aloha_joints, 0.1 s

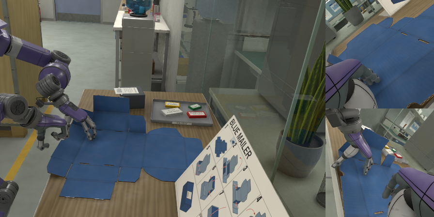R joints 89 73 -72 132 65 -44 15, 431 -147 96, 10 10 -99, 66 74 14, 29, tips 15 17 108, 16 77 108, 6 44 74, -10 40 66. L joints 88 37 -84 125 24 -85 79, 452 42 15, 2 0 -100, -99 14 -2, 96, tips 17 9 124, 22 -103 125, 3 -109 125, -12 -107 122. Torso joints 384. Base. Camera 715 -982 636, 6 90 -42, 100 -3 8
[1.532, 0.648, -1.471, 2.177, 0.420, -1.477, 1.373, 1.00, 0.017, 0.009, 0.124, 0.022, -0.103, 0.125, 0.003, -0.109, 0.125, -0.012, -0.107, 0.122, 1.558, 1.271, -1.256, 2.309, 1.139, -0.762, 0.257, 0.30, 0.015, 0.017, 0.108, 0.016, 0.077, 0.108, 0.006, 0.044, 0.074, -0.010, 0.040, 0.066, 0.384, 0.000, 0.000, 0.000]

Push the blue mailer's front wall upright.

[1.527, 0.644, -1.473, 2.146, 0.465, -1.461, 1.357, 0.88, 0.014, 0.000, 0.125, 0.022, -0.105, 0.124, 0.004, -0.084, 0.127, -0.012, -0.106, 0.121, 1.563, 1.263, -1.255, 2.301, 1.148, -0.771, 0.255, 0.31, 0.016, 0.016, 0.107, 0.016, 0.077, 0.107, 0.006, 0.044, 0.075, -0.010, 0.040, 0.067, 0.384, 0.000, 0.000, 0.000]
